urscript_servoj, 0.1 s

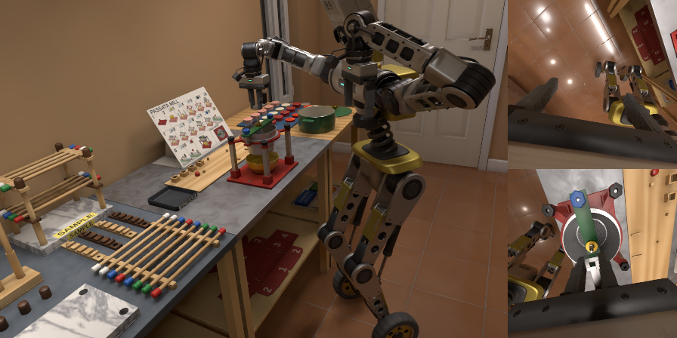R joints 119 54 -100 113 -69 96 17, 381 -216 289, 0 0 -100, 67 -74 0, 21. L joints 164 74 -116 124 134 -115 52, 240 300 391, 0 0 -100, -8 -100 0, 110. Torso joints 415. Base. Camera 762 1197 709, -21 -88 -43, -95 28 -10
servoj([2.0794, 0.9408, -1.7385, 1.9754, -1.2000, 1.6839, 0.2987]) # right
rq_move(206) # right
servoj([2.8597, 1.2849, -2.0277, 2.1701, 2.3307, -2.0148, 0.9041]) # left
rq_move(0) # left
set_torso([0.415])
set_base([0.000, 0.000, 0.0000])

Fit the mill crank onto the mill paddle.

servoj([2.0457, 0.9461, -1.7491, 2.0069, -1.2359, 1.6478, 0.2963]) # right
rq_move(254) # right
servoj([2.8601, 1.2865, -2.0274, 2.1706, 2.3309, -2.0155, 0.9041]) # left
set_base([0.000, 0.000, 0.0001])
